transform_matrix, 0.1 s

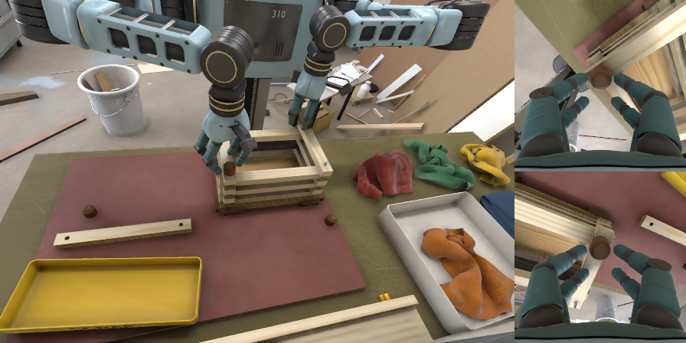R 434 -122 163, 0 0 -100, 39 -92 0, 34, tips 19 -25 131, 19 25 131, -19 24 131, -19 -24 131. L 295 94 162, 0 0 -100, 83 -55 0, 34, tips 18 25 131, 19 -25 131, -19 -24 131, -19 24 131. Base. Camera 790 -162 551, -62 20 -76, 17 98 12
right matrix: 0.920 0.391 -0.001 0.434 0.391 -0.920 -0.002 -0.122 -0.002 0.002 -1.000 0.163; gripper: 0.034; thumb: 0.019 -0.025 0.131; index: 0.019 0.025 0.131; middle: -0.019 0.024 0.131; ring: -0.019 -0.024 0.131
left matrix: 0.555 0.832 0.000 0.295 0.832 -0.555 0.000 0.094 -0.001 0.000 -1.000 0.162; gripper: 0.034; thumb: 0.018 0.025 0.131; index: 0.019 -0.025 0.131; middle: -0.019 -0.024 0.131; ring: -0.019 0.024 0.131
base: 0.000 0.000 0.000

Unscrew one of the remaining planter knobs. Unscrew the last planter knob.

right matrix: 0.978 -0.208 -0.003 0.433 -0.208 -0.978 -0.001 -0.110 -0.003 0.002 -1.000 0.163; middle: -0.019 0.025 0.131
left matrix: 0.929 0.371 -0.002 0.287 0.371 -0.929 0.000 0.103 -0.001 -0.001 -1.000 0.163; gripper: 0.033; index: 0.019 -0.024 0.131
